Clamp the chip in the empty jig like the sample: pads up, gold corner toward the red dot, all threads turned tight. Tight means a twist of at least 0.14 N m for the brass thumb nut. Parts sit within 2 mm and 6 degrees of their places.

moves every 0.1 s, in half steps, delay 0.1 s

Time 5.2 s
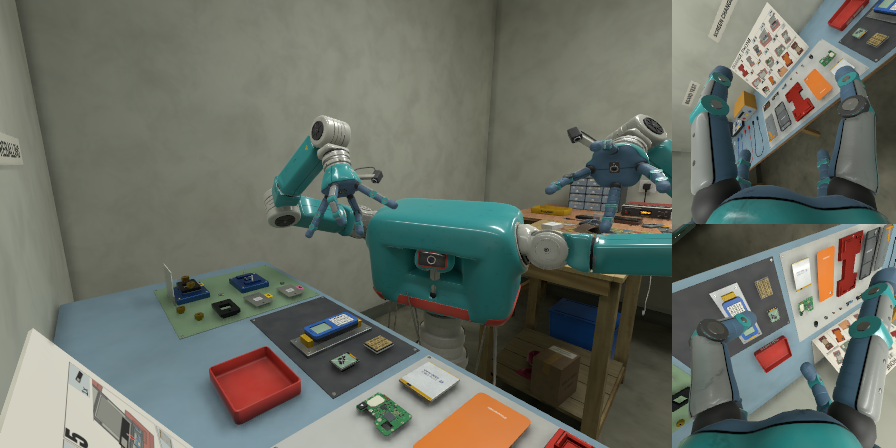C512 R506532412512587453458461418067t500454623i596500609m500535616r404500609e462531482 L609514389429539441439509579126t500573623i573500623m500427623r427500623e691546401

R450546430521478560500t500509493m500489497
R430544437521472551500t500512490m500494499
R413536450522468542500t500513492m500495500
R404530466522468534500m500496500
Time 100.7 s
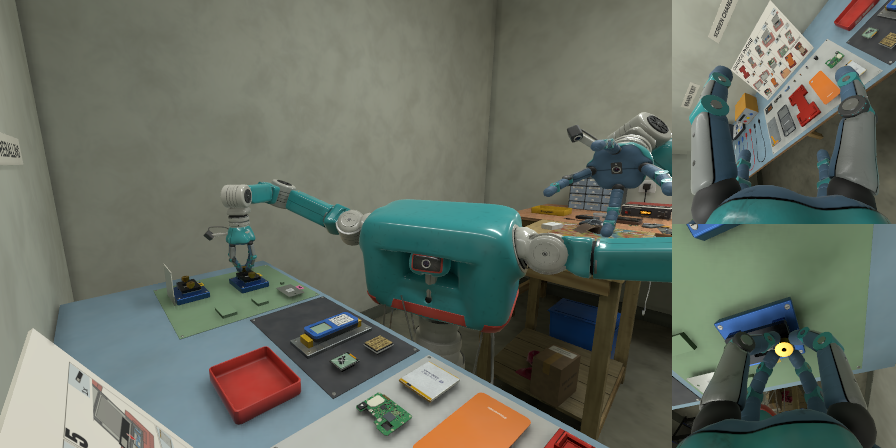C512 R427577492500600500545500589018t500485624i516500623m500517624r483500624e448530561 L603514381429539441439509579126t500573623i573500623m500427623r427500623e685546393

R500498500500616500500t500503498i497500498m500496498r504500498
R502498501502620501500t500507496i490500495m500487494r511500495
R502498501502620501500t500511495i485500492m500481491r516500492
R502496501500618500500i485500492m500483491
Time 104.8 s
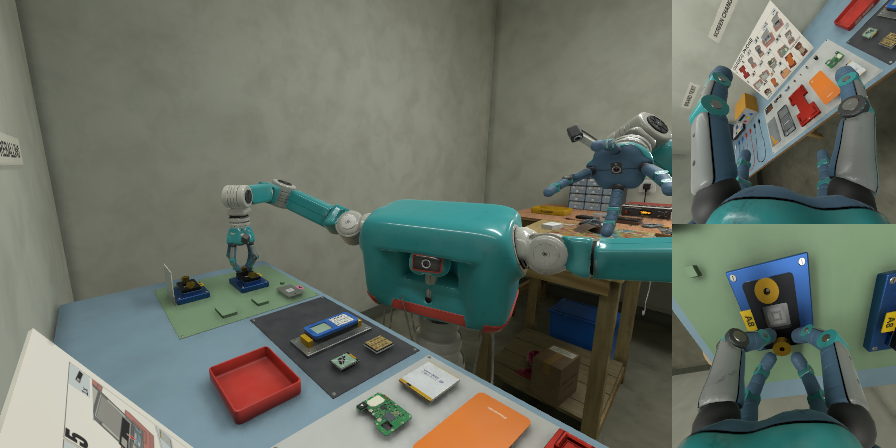C512 R428577492500600500401500511028t500479623i520500623m500521623r479500623e448530561 L603514381429539441439509579126t500573623i573500623m500427623r427500623e685546393

R499498502500380500500
R502496501500380500500
R502498501498380499500
R502498501498380499500
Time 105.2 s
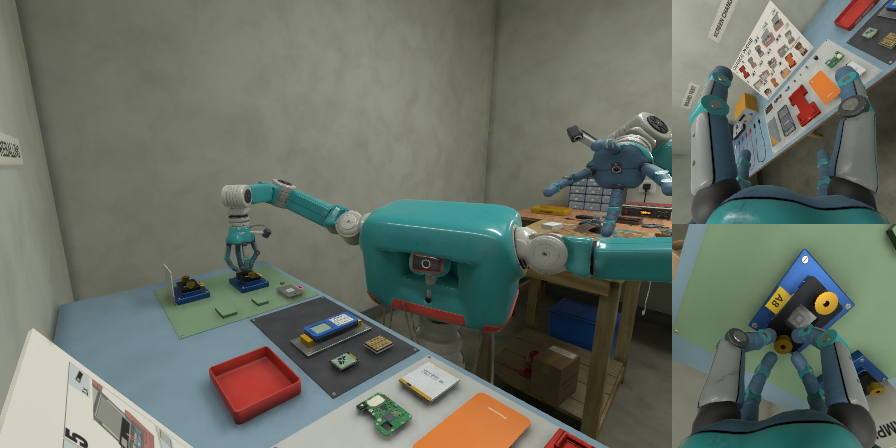C512 R427577492500600500429500429028t500479623i520500623m500521623r480500623e448530561 L603514381429539441439509579126t500573623i573500623m500427623r427500623e685546393

R500498500500380500500
R500498500500380500500
R500498500500380500500
R502496501498380499500
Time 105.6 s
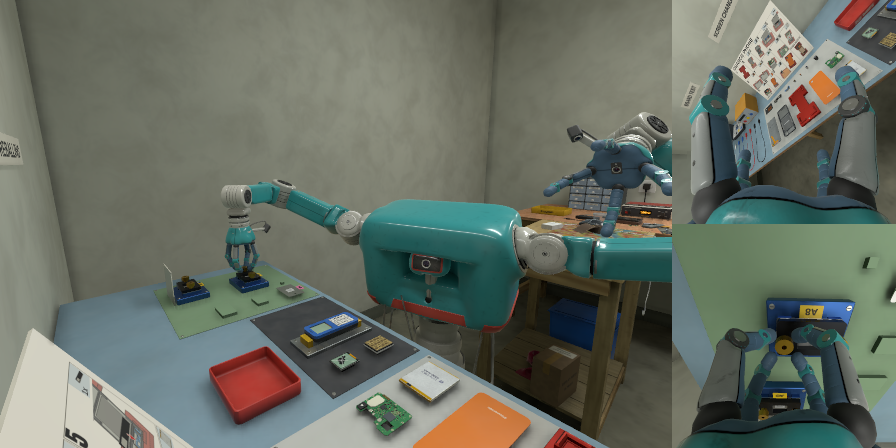C512 R427577492500600500511500401028t500479623i520500623m500521623r480500623e448530561 L603514381429539441439509579126t500573623i573500623m500427623r427500623e685546393

R502498501498380499500
R499498502500380500500
R499498502500380500500
R502498501498380499500
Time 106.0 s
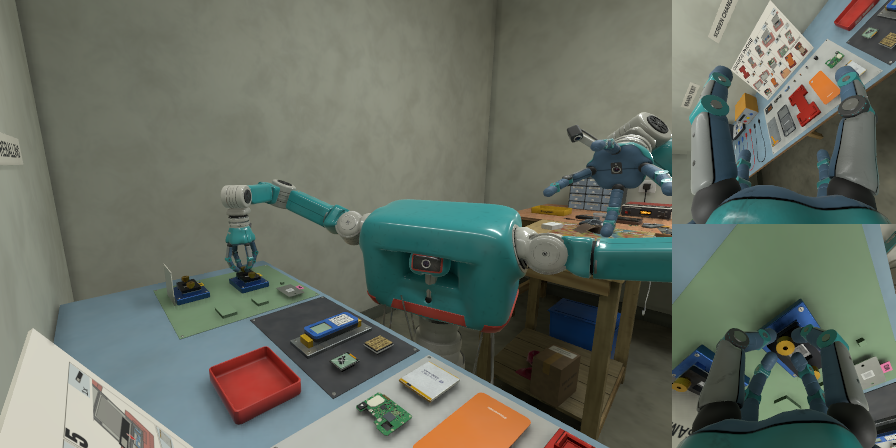C512 R427577492500600500585500447028t500479623i520500623m500521623r480500623e447530561 L603514381429539441439509579126t500573623i573500623m500427623r427500623e685546393

R502496501498380499500
R500496500499380502500
R500498500499380502500
R502498501498380499500
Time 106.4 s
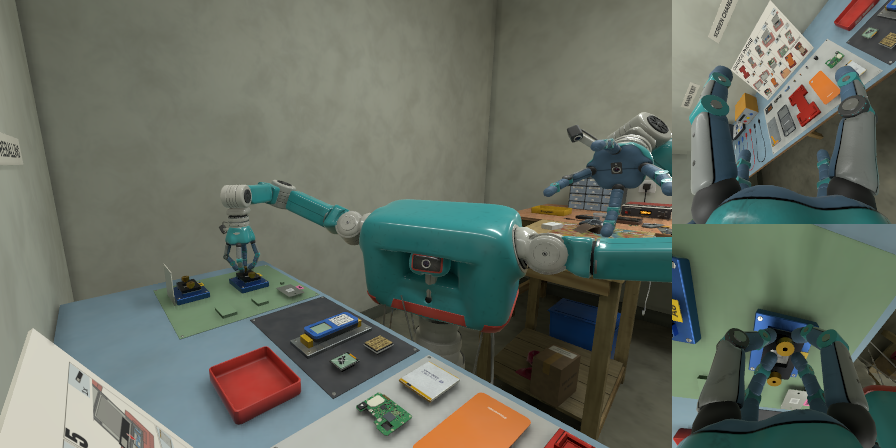C512 R427577492500600500594500533028t500479623i520500623m500521623r480500623e447530561 L603514381429539441439509579126t500573623i573500623m500427623r427500623e685546393

R502498501498380499500
R500498500500390500500
R500498500500430500500
hold
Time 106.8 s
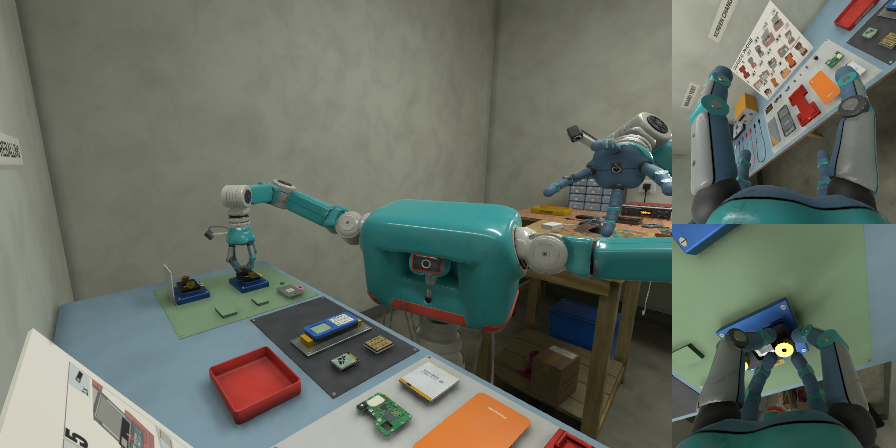C512 R427577492500600501546500589028t500479623i520500623m500521623r480500623e447531561 L603514381429539441439509579126t500573623i573500623m500427623r427500623e685546393

R501496503500496500500
hold
hold
R500498500500504500500t500504500i496500500m500497500r504500500
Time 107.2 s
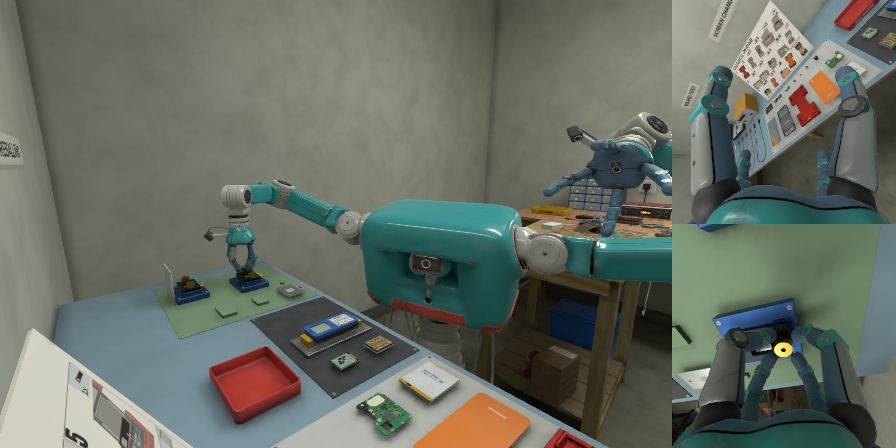C512 R427577492500600501535499594028t500479623i520500623m500521623r480500623e448530561 L603514381429539441439509579126t500573623i573500623m500427623r427500623e685546393

R500498500500508500500t500505500i495500500m500496500r505500500
R500498500500514500500t500505500i495500500r505500500
R502496501500526500500t500505500i495500500m500496500r505500500
R502496501500562500500t500505500i495500500m500496501r501500500
